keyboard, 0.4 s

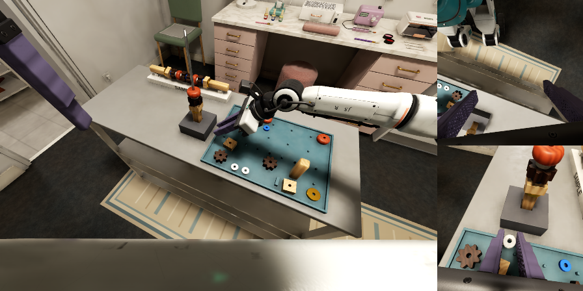R 3 442 377, -63 74 23, 34 0 94, 23. L -269 173 159, 0 100 0, -99 0 -10, 128. Camera 1257, 0 82 57, 100 0 0

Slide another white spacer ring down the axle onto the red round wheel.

R> a8 r95 w10 x23
